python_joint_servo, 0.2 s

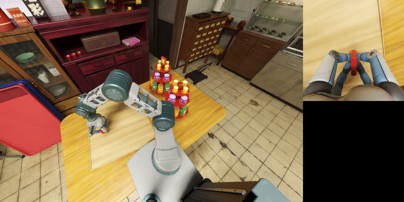R joints 25 -79 39 96 0 45 33, 459 270 834, 0 0 -100, 94 35 0, 18, tips 0 -17 156, 20 0 157, 0 19 156, -18 0 156. Torso joints 579. Base. Camera 6 124 1545, 54 -32 -78, -51 -86 0
arm.servo_j([0.439, -1.377, 0.675, 1.679, -0.004, 0.783, 0.579])
arm.gripper.move(0.018)
arm.move_thumb(0.000, -0.017, 0.156)
arm.move_index(0.020, 0.000, 0.157)
arm.move_middle(0.000, 0.019, 0.156)
arm.move_ring(-0.018, 0.000, 0.156)
torso.move(0.579)
base.move(0.000, 0.000, 0.000)

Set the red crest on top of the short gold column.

arm.servo_j([0.468, -1.385, 0.554, 1.695, -0.005, 0.889, 0.581])
arm.gripper.move(0.003)
arm.move_thumb(0.000, 0.005, 0.143)
arm.move_index(-0.014, 0.000, 0.134)
arm.move_middle(0.000, -0.014, 0.134)
arm.move_ring(0.014, 0.000, 0.135)
torso.move(0.575)
